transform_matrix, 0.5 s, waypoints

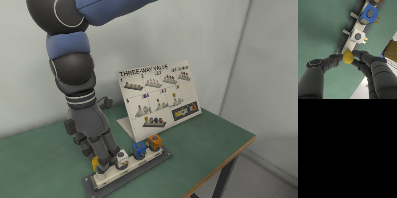R 713 29 100, -4 -3 -100, -98 -19 5, 22, tips 0 -22 176, 15 22 178, -15 22 177. Base. Camera 412 152 439, 60 -66 -45, -73 -68 2
matrix: 0.192 -0.981 -0.041 0.713 -0.981 -0.191 -0.032 0.029 0.024 0.046 -0.999 0.100; gripper: 0.022; thumb: 0.000 -0.022 0.176; index: 0.015 0.022 0.178; middle: -0.015 0.022 0.177
base: 0.000 0.000 0.000

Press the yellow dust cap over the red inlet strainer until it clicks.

matrix: 0.192 -0.981 -0.040 0.713 -0.981 -0.191 -0.032 0.028 0.023 0.046 -0.999 0.089; gripper: 0.007; thumb: 0.000 0.000 0.167; index: 0.015 0.003 0.171; middle: -0.015 0.004 0.171
